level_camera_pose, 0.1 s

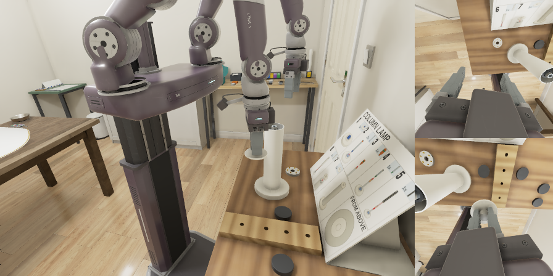R 111 309 554, 1 100 0, -7 0 -100, 19. L 301 233 834, -1 100 0, -56 0 -83, 82. Base. Camera 547, -4 43 90, 100 9 0
R528577388501600500493500400019 L575558458499600500444500417082 B500500500

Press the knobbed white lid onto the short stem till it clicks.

R533567396501600500493500400000 L575558459
